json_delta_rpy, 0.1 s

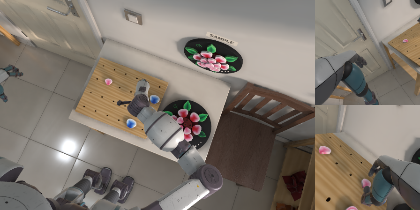R 618 -54 44, 1 0 -100, 99 15 1, 23, tips 24 28 134, 25 88 135, 9 54 93. L 379 521 235, 1 0 -100, -100 0 -1, 119, tips 22 14 152, 30 -130 154, 6 -130 154. Base. Camera 288 -267 1412, 21 8 -97, 36 -93 0

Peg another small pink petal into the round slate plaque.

{"right": {"position": {"x": 0.6, "y": 0.1, "z": -4.3}}}
